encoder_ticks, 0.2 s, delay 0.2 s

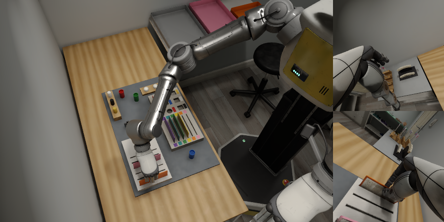R joints 54 37 -62 66 102 -46 -54, 724 -158 83, 3 9 -100, 30 95 9, 0, tips 17 41 134, 17 59 136, 7 47 80, -11 44 71. L joints 72 59 -36 117 66 -103 62, 648 224 557, 0 0 -100, -100 0 0, 104, tips 9 10 133, 25 -112 135, 7 -113 135, -11 -113 131. Torso joints 867. Base. Camera 920 198 1156, -34 -46 -82, -81 59 0
2663,2473,1344,2794,3206,1523,1433,0,17,41,134,17,59,136,7,47,80,-11,44,71,2865,2715,1640,3383,2800,879,2759,104,9,10,133,25,-112,135,7,-113,135,-11,-113,131,867,0,0,2048

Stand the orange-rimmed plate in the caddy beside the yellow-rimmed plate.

2672,2498,1343,2838,3196,1518,1472,0,17,49,133,19,50,133,7,47,78,-11,44,69,2865,2716,1640,3383,2800,878,2759,104,9,10,133,25,-112,135,7,-113,135,-11,-113,131,867,0,0,2048
